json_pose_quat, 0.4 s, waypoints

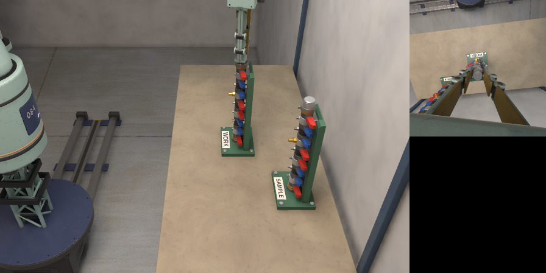R 879 0 378, 0 0 -100, 25 97 0, 39. Base. Camera 777 -1170 977, -1 78 -63, 100 1 -1
{"arm": {"position": [0.879, 0.000, 0.378], "rotation": [0.002, 0.127, 0.992, 0.002], "gripper": 0.039}, "base": [0.000, 0.000, 0.000]}

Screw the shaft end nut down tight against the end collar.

{"arm": {"position": [0.879, 0.001, 0.378], "rotation": [0.002, -0.202, 0.979, 0.000]}}
